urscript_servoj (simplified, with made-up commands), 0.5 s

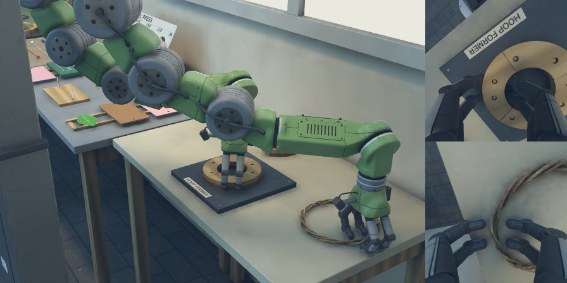R joints 44 32 19 35 33 -105 -87, 472 -581 -3, 0 0 -100, 24 97 0, 30, tips 18 -23 131, 18 23 130, -18 23 130, -18 -23 130. L joints -53 25 19 54 138 127 58, 378 -217 35, -9 1 -100, 64 77 -5, 35, tips 18 25 146, 18 -27 146, -18 -26 146, -18 25 145. Torso joints 698. Base. Camera -390 -1194 721, 53 73 -42, 81 -59 -2
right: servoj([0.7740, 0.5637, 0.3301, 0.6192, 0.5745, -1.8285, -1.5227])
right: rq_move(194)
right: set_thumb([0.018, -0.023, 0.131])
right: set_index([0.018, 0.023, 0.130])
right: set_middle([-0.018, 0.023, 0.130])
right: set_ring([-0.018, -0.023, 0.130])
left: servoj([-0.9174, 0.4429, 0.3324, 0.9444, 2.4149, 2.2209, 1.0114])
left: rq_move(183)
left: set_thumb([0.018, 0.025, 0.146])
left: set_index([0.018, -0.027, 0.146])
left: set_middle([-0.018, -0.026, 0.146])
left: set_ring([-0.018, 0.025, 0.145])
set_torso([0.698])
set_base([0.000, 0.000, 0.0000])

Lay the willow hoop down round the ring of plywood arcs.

right: servoj([0.7739, 0.5644, 0.3275, 0.6179, 0.5731, -1.8257, -1.5238])
right: rq_move(222)
right: set_thumb([0.018, -0.017, 0.131])
right: set_index([0.018, 0.015, 0.130])
right: set_middle([-0.018, 0.015, 0.130])
right: set_ring([-0.018, -0.015, 0.130])
left: servoj([-0.9158, 0.4457, 0.3285, 0.9403, 2.4195, 2.2184, 1.0111])
left: rq_move(176)
left: set_thumb([0.018, 0.027, 0.146])
left: set_index([0.018, -0.029, 0.147])
left: set_middle([-0.018, -0.028, 0.146])
left: set_ring([-0.018, 0.026, 0.145])
set_base([0.000, 0.000, -0.0001])
